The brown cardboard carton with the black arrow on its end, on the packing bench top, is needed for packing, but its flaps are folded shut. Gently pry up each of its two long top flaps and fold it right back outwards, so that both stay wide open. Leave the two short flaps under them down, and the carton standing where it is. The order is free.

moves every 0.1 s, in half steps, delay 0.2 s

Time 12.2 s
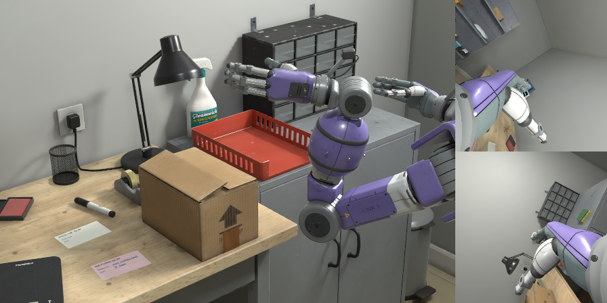C524 R596654698402483503502508600096t515488623i521606624m504606625r487607622e688720676 L512614625429487570569512572096t515512623i521394624m504394625r487393622e551698615

hold
Lt507496501i500497499m500499500
Lt537474501i501491496m500491499r500496499
Lt558443487i503475486m500478495r499487495
Lt551418467i505470479m500461483r497472485
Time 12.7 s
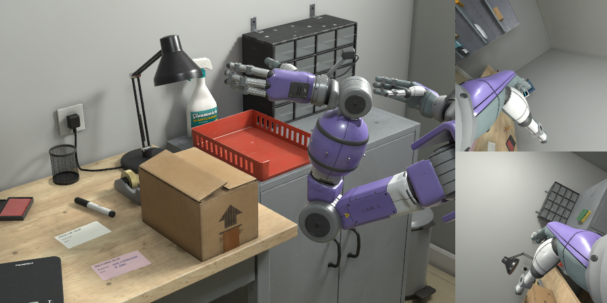C524 R596654698402483503502508600096t515488623i521606624m504606625r487607622e688720676 L512614625429487570569512572096t519510624i521393624m504393625r487393622e551698615

Lt511411453i505470475m500464479r496469480
Lt486438463i503484485
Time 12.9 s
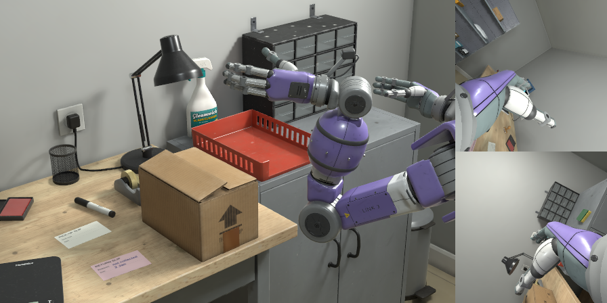C524 R596654698402483503502508600096t515488623i521606624m504606625r487607622e688720676 L512614625429487570569512572083t564476619i523379617m504378623r487384619e551698615

L500500500t479468482i501492491m501491491r498489489
Lt487490495
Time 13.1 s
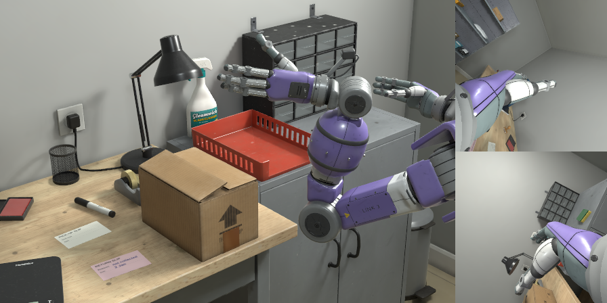C524 R596654698402483503502508600096t515488623i521606624m504606625r487607622e688720676 L512614625429487570569512572045t577417586i526362604m504352608r484362605e551698615

Lt492495499i500497497
L500508512495500497500t495497499m500499499r499499499
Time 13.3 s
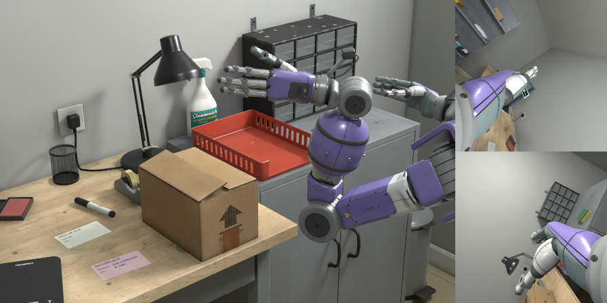C524 R596654698402483503502508600096t515488623i521606624m504606625r487607622e688720676 L512614625429487570569512572032t562400576i526359600m504348603r483357599e551698615

L501522530487500494500
L503540556476500490500t499499499i500499499
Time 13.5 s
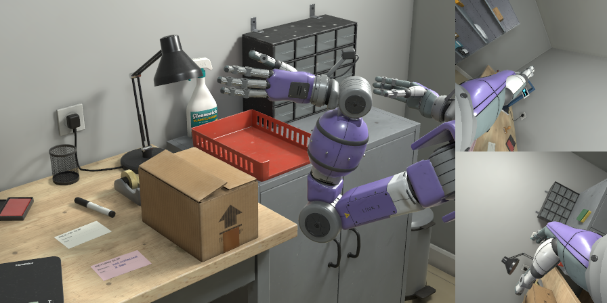C524 R596654698402483503502508600096t515488623i521606624m504606625r487607622e688720676 L512614626429487570569512572030t557398576i526359600m505347602r483356598e551698616

L505556580467502485500i500499499
L507566594461502482500t501500499e511512506
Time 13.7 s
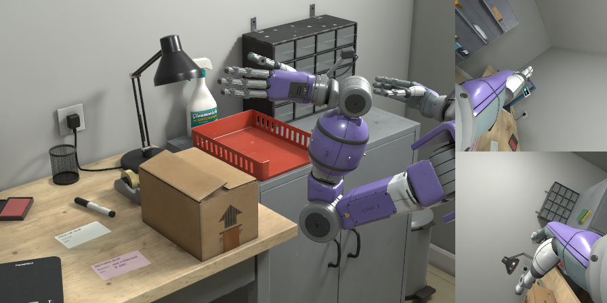C524 R596654698402483503502508600096t515488623i521606624m504606625r487607622e688720676 L512617630429494570569514571030t556397575i526357598m505346602r482355597e552700616

L508570598458502480500t500500499i500499498e514508514
L507570594458500480500e540514546
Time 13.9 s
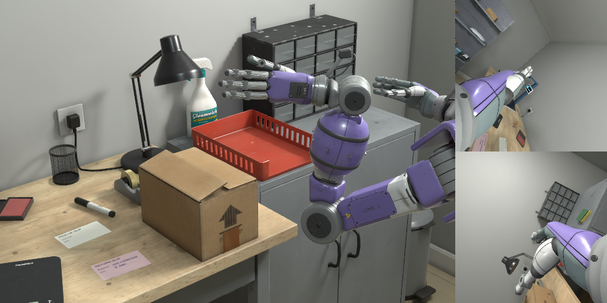C524 R596654698402483503502508600096t515488623i521606624m504606625r487607622e688720676 L512624639430507571570519568029t556396575i526357598m505346602r482355598e553701617

L507570594458502480500t499500500e571520576
L509572596456502481500i500500499e570516570
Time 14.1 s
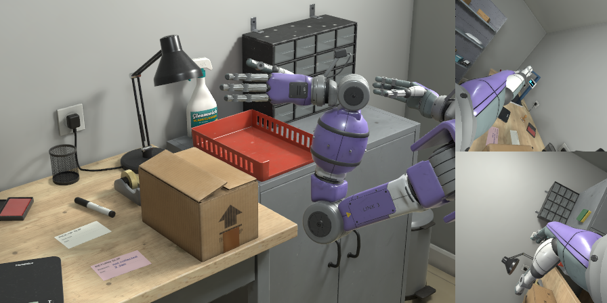C524 R596654698402483503502508600096t515488623i521606624m504606625r487607622e688720676 L513633649430523568572524565029t556396574i526357598m505346602r482355598e557702621

L509570592457502483500i500500499
L506572586459502482500
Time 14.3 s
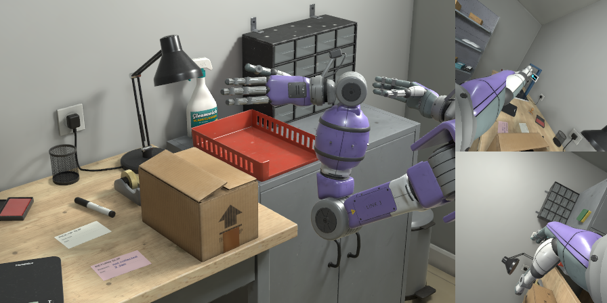C524 R596654698402483503502508600096t515488623i521606624m504606625r487607622e688720676 L514641660433539564574529560029t555396574i526359600m505346602r482355598e565704629

L506572584460502480500i500499499e511490520
L505572582460502480500i501496495e503484520
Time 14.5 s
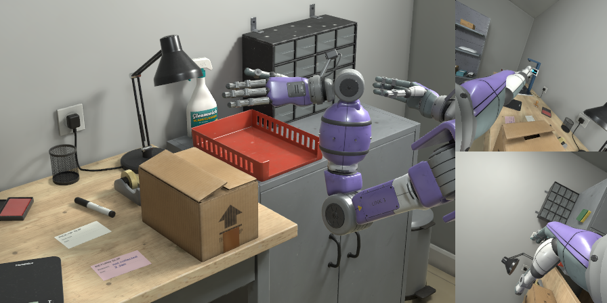C524 R596654698402483503502508600096t515488623i521606624m504606625r487607622e688720676 L515650669437553556577534555028t555396574i526361602m505346602r482355598e568704632

L503574581458500480500e508482523
L500580577458502480500e515482528
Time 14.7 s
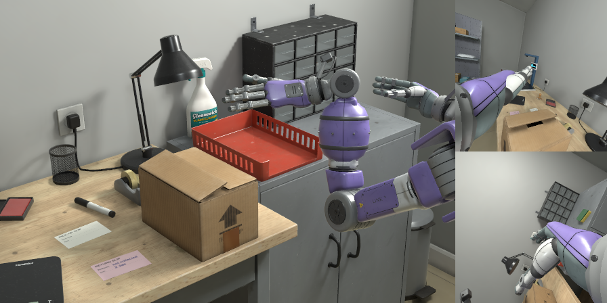C524 R596654698402483504502508600096t515488623i521606624m504606625r487607622e688720676 L516658678441566547579536549028t555396574i526361602m505346602r482355598e568702634

L500580573459502482500e517482528
L496588565459502482500i500497496e516482526
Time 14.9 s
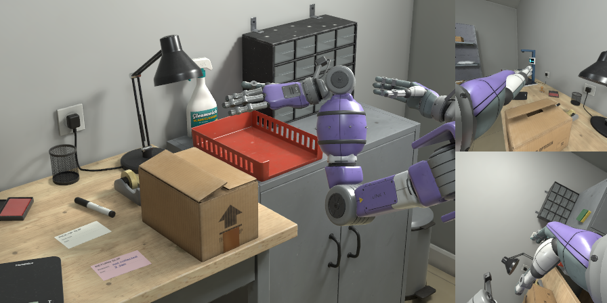C524 R596654698402483503502508600096t515488623i521606624m504606625r487607622e688720676 L516667686446576536582537543028t555396574i526360601m505346602r482355598e570700637

L491590554461502482500e514480524
L486594537463502482500e509484517
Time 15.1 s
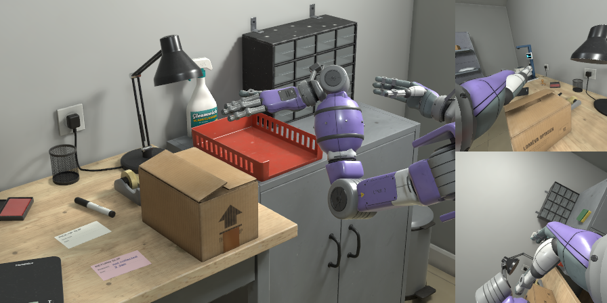C524 R596654698402483504502508600096t515488623i521606624m504606625r487607622e688720676 L516676694452585523585538537028t555396574i526360601m505346602r482355598e572698640

L481590517465502483500
L480572499473502486500
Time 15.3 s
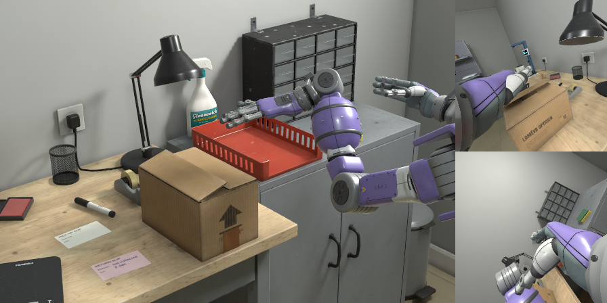C524 R596654698402483503502508600096t515488623i521606624m504606625r487607622e688720676 L515687699458590509587537531028t555396574i526360601m505346602r482355598e573696642

L484552490482502491500
L491528491489500496500
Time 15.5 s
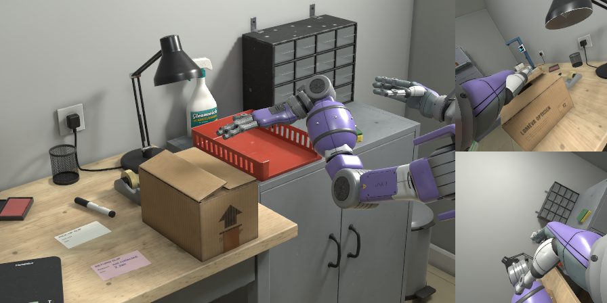C524 R596654698402483503502508600096t515488623i521606624m504606625r487607622e688720676 L513696699464593498590536526028t555396574i526360601m505346602r482355598e573695642

hold
hold
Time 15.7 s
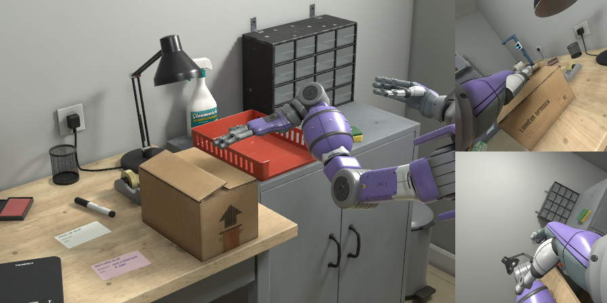C524 R596654698402483503502508600096t515488623i521606624m504606625r487607622e688720676 L512701698466594493591535523028t555396574i526360601m505346602r482355598e573696642

hold
L498502498
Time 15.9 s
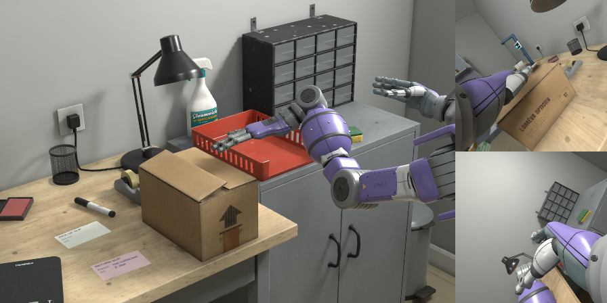C524 R596654698402483503502508600096t515488623i521606624m504606625r487607622e688720676 L512701698466594491591535523028t555396574i526360601m505346602r482355598e572696642

L489516492
L477530485
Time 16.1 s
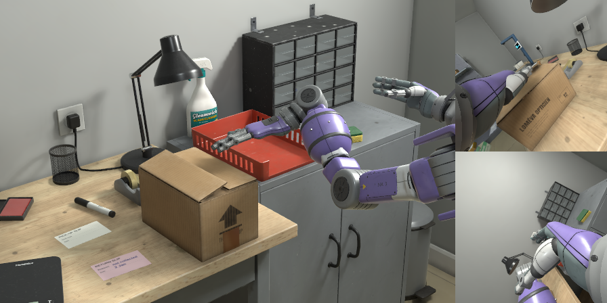C524 R596654698402483503502508600096t515488623i521606624m504606625r487607622e688720676 L512702698466594492591535523028t555396574i526360601m505346602r482355598e572696642

L471534482
L471530482500500498500
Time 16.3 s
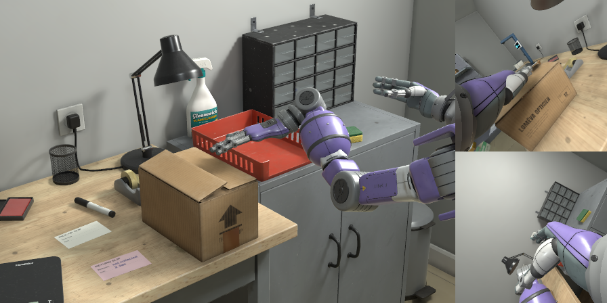C524 R596654698402483503502508600096t515488623i521606624m504606625r487607622e688720676 L510705696466594492591535523028t555396574i526360601m505346602r482355598e572698640

L473526484
L475518486
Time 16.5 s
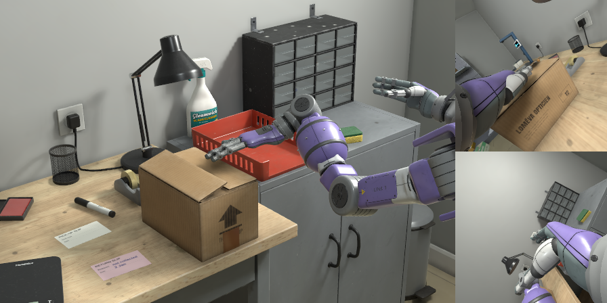C524 R596654698402483503502508600096t515488623i521606624m504606625r487607622e688720676 L506708694467594491591534523028t555396574i526360601m505346602r482355598e571699638

L477512485
L481504485
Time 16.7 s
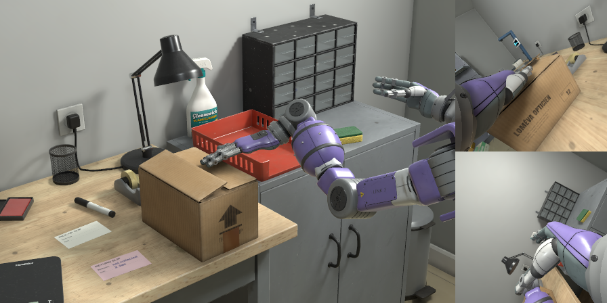C524 R596654698402483503502508600096t515488623i521606624m504606625r487607622e688720676 L504710693467594491591534523028t555396574i526360601m505346602r482355598e570700637

L484500486
L484496488
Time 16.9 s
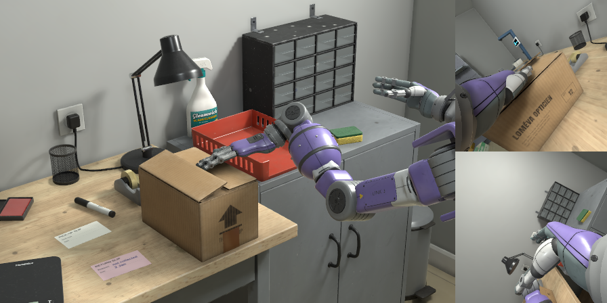C524 R596654698402483503502508600096t515488623i521606624m504606625r487607622e688720676 L501711691467594491591534523028t555396574i526360601m505346602r482355598e569700636

L486486490
L491474491
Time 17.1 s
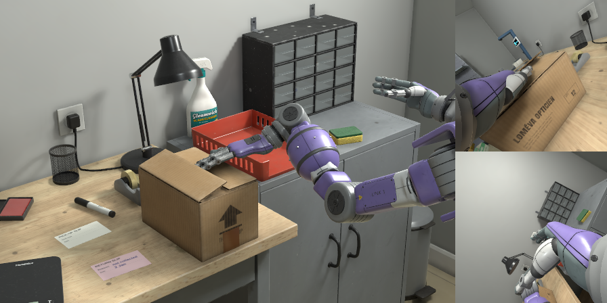C524 R596654698402483503502508600096t515488623i521606624m504606625r487607622e688720676 L500711690467594491591534523028t555396574i526360601m505346602r482355598e568700635

L488464490
L481460485
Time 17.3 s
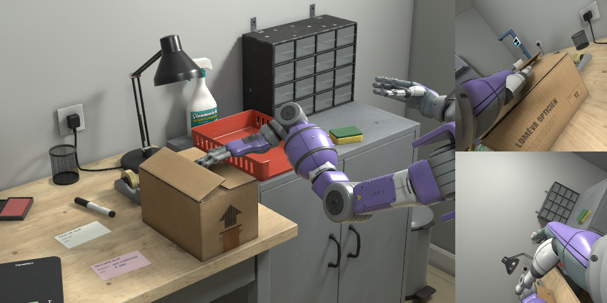C524 R596654698402483503502508600096t515488623i521606624m504606625r487607622e688720676 L499708689467594491591534523028t555396574i526360601m505346602r482355598e567700635

L474462480
L468464475
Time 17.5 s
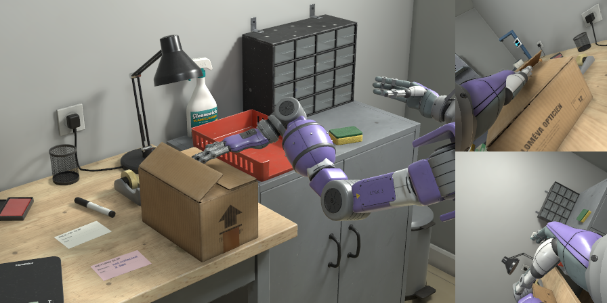C524 R596654698402483503502508600096t515488623i521606624m504606625r487607622e688720676 L497704687467594492591534523028t555396574i526359601m505346602r482356598e565698635

L463468472
L463474470
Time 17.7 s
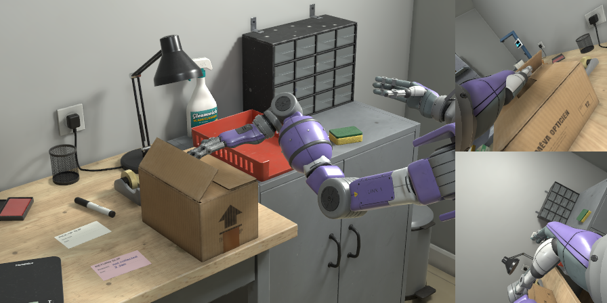C524 R596654698402483503502508600096t515488623i521606624m504606625r487607622e688720676 L493700685467594491591534523028t555396574i526359601m505346602r482356598e563696634

L460482468
L458490466
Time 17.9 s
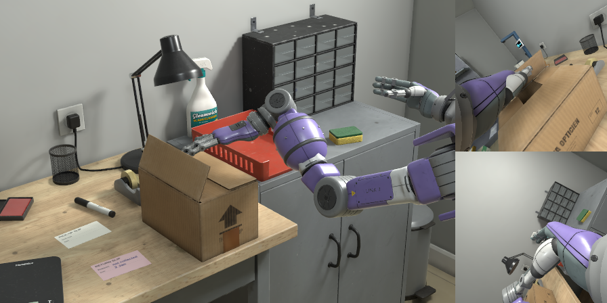C524 R596654698402483503502508600096t515488623i521606624m504606625r487607622e688720676 L489697681468594491591534523028t555396574i526359601m505346602r482356598e561695632

L458500466
L458508468
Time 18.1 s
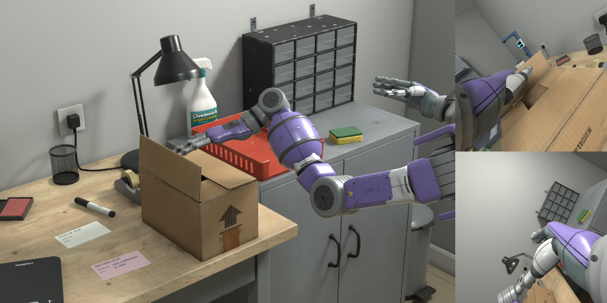C524 R596654698402483503502508600096t515488623i521606624m504606625r487607622e688720676 L485696678467594492591534523028t555396574i526359601m505346602r482355598e558694630

L461518470
L463524470e483508470
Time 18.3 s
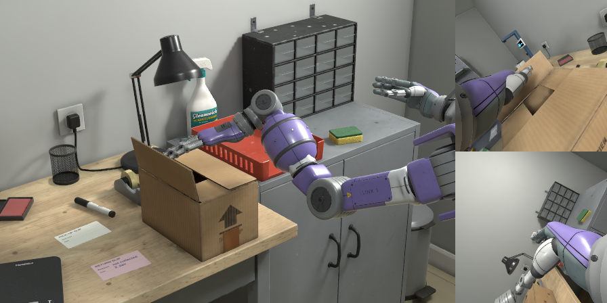C524 R596654698402483503502508600096t515488623i521606624m504606625r487607622e688720676 L480696674467594491591534523028t555396574i526359601m505346602r482356598e557694628

L472526476
L479522485
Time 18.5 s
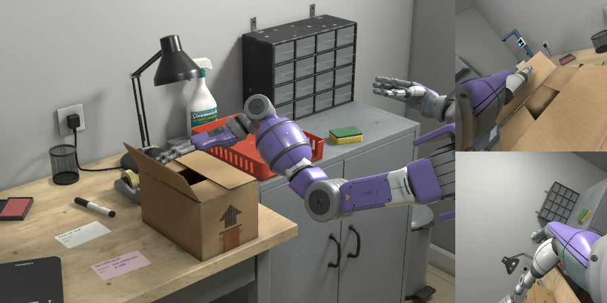C524 R596654698402483503502508600096t515488623i521606624m504606625r487607622e688720676 L476699671467594491591534523028t555396574i526359601m505346602r482356598e555695625

L489516492
hold
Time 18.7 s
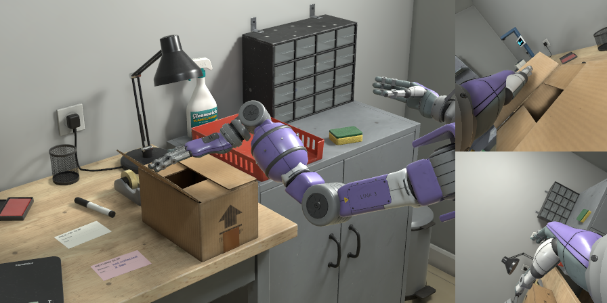C524 R596654698402483503502508600096t515488623i521606624m504606625r487607622e688720676 L474702669467594491591534523028t555396574i526359601m505346602r482356598e554696624

L505490507502500498500
L514474522501500496500
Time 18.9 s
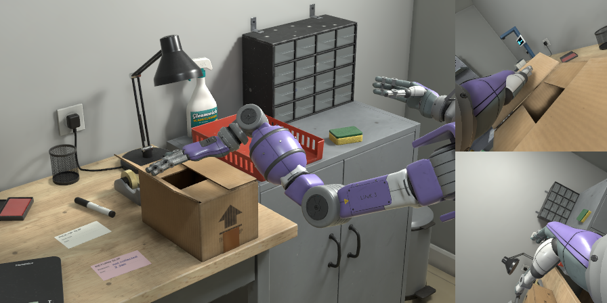C524 R596654698402483503502508600096t515488623i521606624m504606625r487607622e688720676 L473702669467594491591534523028t555396574i526359601m505346602r482356598e554696623

L524472539501500494500
L530480550503500493500
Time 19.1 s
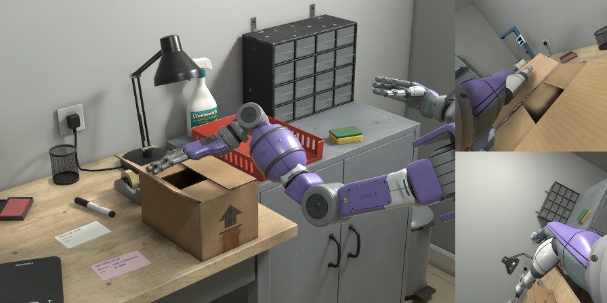C524 R596654698402483503502508600096t515488623i521606624m504606625r487607622e688720676 L474700671469595492592532523028t555396574i526359601m505346602r482356598e554694625

L528488546503500493500
L522494533501500494500
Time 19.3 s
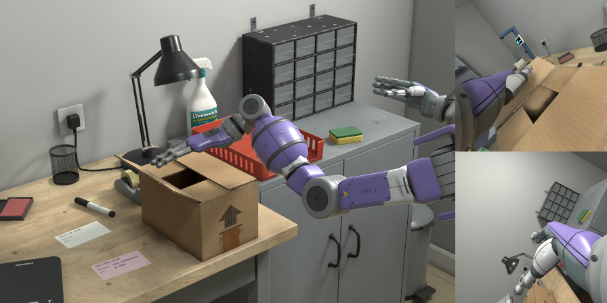C524 R596654698402483503502508600096t515488623i521606624m504606625r487607622e688720676 L478698676471596493593530524028t555396574i526359600m505346602r482356598e555691630

L511498516
hold
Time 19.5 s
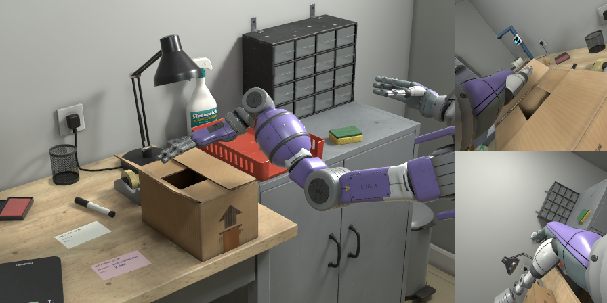C524 R596654698402483503502508600096t515488623i521606624m504606625r487607622e688720676 L480697680474596493593527524028t555396574i526359600m505346602r482355598e556689633

L500500502
hold
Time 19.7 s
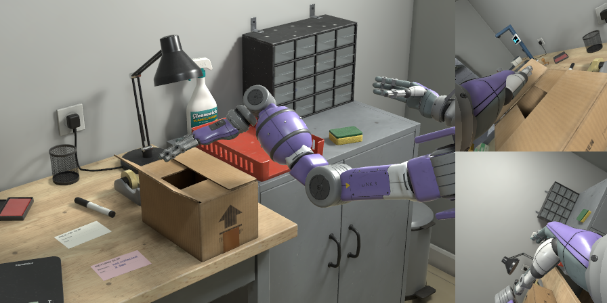C524 R596654698402483503502508600096t515488623i521606624m504606625r487607622e688720676 L481697681474596493593527524028t555396574i526359600m505346602r482355598e557688633

hold
Lt501501501i500504503m500504504
Lt504503502i498527513m500521514r501510509
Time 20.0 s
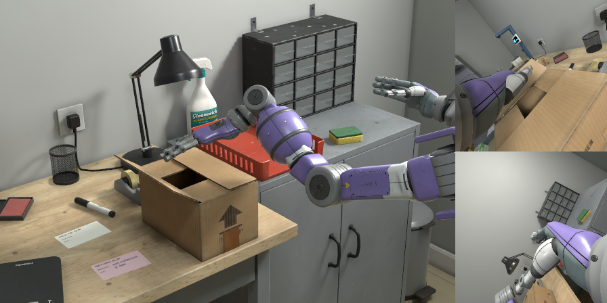C524 R596654698402483503502508600096t515488623i521606624m504606625r487607622e688720676 L481697681474596493593527524028t555396574i526359600m505346602r482356598e557688633

Lt508505502i497549509m500547517r503534517
Lt508506504i497552498m500556507r504551511
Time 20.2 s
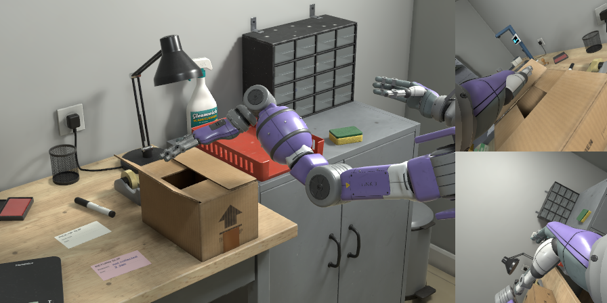C524 R596654698402483503502508600096t515488623i521606624m504606625r487607622e688720676 L481697681474596493593527524022t556397575i526367608m505353608r482357600e557688633

Lt506505503m500545495r503550499
Li500512494m500524493r502531494
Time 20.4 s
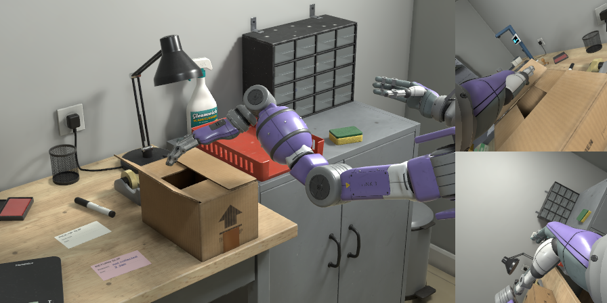C524 R596654698402483503502508600096t515488623i521606624m504606625r487607622e688720676 L481697681474596493593527524000t562401577i523407612m505392619r485389614e557688633

Li500503498m500510496
Lt500501501r500506497
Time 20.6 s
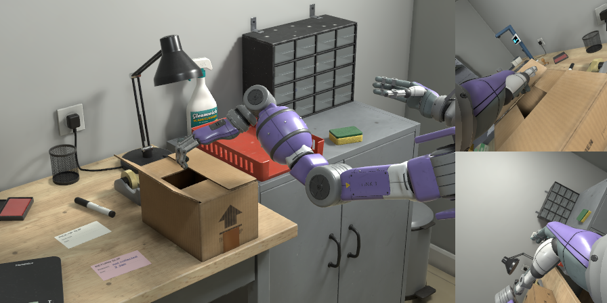C524 R596654698402483503502508600096t515488623i521606624m504606625r487607622e688720676 L481697681474596493593527524000t564403579i523418606m505413613r486416608e557688633

L500504500i500501499m500501499
L502520502
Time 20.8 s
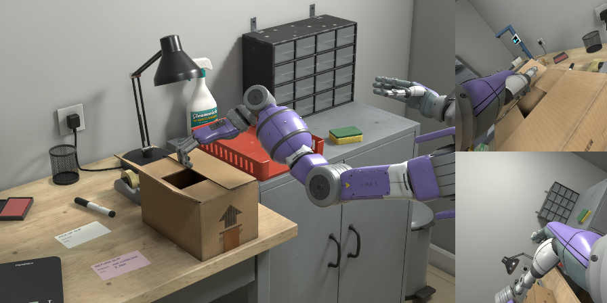C524 R596654698402483503502508600096t515488623i521606624m504606625r487607622e688720676 L481697681474596493593527524000t565404579i523419605m505416612r487420607e557688633

L504536501
L507544503
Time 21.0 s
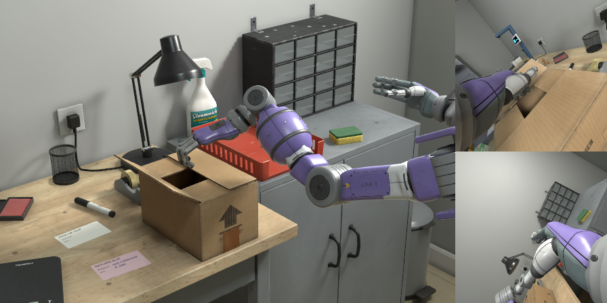C524 R596654698402483503502508600096t515488623i521606624m504606625r487607622e688720676 L481699681474596493593527524000t564404580i523420605m505416611r487422605e557689633

L507544503500502502500
L507540505
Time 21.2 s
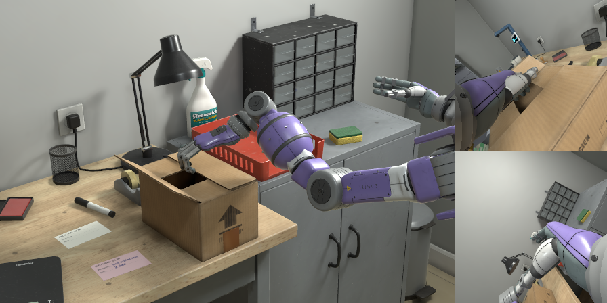C524 R596654698402483503502508600096t515488623i521606624m504606625r487607622e688720676 L482703681474596493593527524000t564404580i523420605m505416611r486422605e558692632

L507530505
L511520508
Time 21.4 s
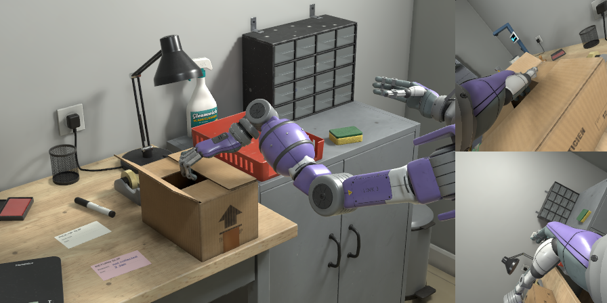C524 R596654698402483503502508600096t515488623i521606624m504606625r487607622e688720676 L482708681473596494593528523000t564404580i523420605m505416611r486422605e559694631

L516510512
L516502512
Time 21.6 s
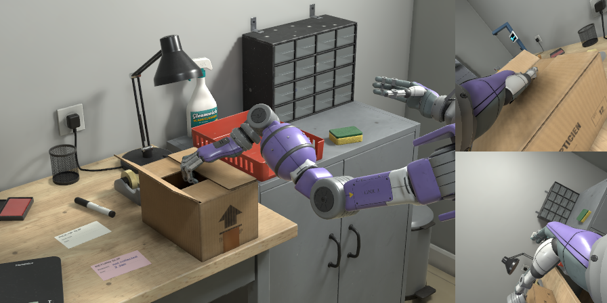C524 R596654698402483503502508600096t515488623i521606624m504606625r487607622e688720676 L483710682473596494593528523000t564404580i523420605m505416611r486422605e560696631

L514498512
L509488509
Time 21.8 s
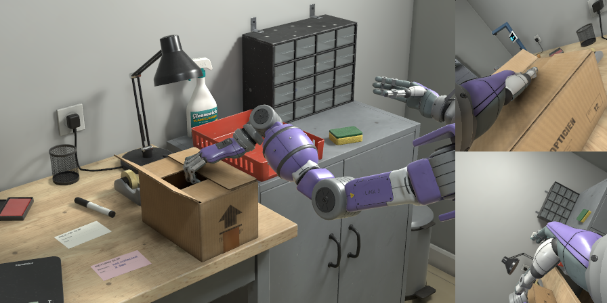C524 R596654698402483503502508600096t515488623i521606624m504606625r487607622e688720676 L485711684473596494593528523000t564404580i523420605m505416611r486422605e561696632

L507480505
L505472503
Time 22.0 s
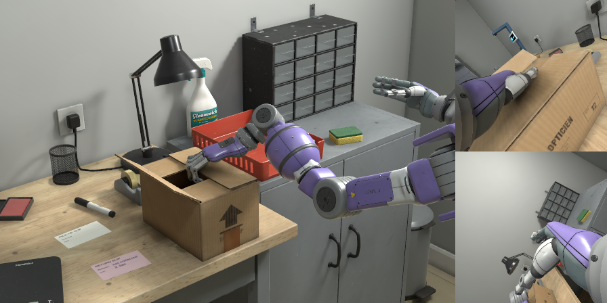C524 R596654698402483503502508600096t515488623i521606624m504606625r487607622e688720676 L486710684473596494593528523000t564404580i523420605m505416611r486422605e561695633

L505468503
L509462507
